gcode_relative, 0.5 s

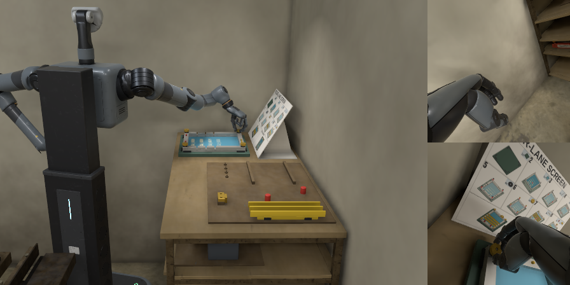R 676 -523 944, 0 0 -100, -5 -100 0, 15, tips 13 31 123, 25 64 125, 6 59 123, -14 43 56. L 289 262 787, 1 0 -100, -100 0 -1, 30, tips 17 -24 124, 26 -70 125, 6 -70 125, -13 -41 66. Base. Camera -1522 -907 1597, 92 22 -31, 24 -97 1

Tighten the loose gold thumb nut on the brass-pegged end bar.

T1 G91 G1 X0.2 Y0.0 Z0.9 A0.0 B0.0 C-0.9 S0.0
T1 M100 (thumb) -7.3 -18.8 8.5
T1 M100 (index) 1.4 11.3 4.7
T1 M100 (middle) 0.0 6.1 3.0
T2 G91 G1 X0.0 Y0.0 Z0.0 A0.0 B0.0 C0.0 S30.0
